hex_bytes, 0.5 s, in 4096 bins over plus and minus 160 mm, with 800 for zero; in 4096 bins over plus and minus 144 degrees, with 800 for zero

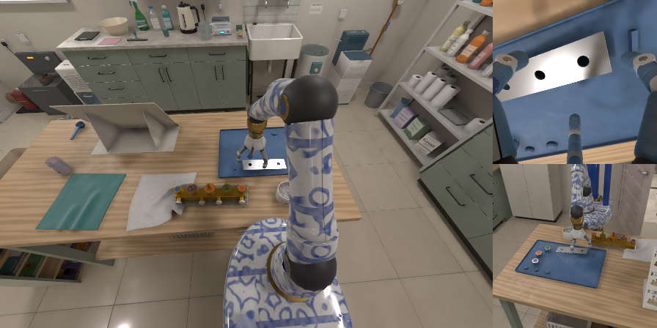R 34 647 507, -2 100 -1, -71 -1 70, 115, tips 0 -66 147, 56 32 147, -57 33 147. Base. Head -4 54. Camera 1588, 0 81 59, 100 0 0

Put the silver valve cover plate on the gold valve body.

66E6DC7E87F68109C464080087180A74F7957FC8B67947FD800800800800800
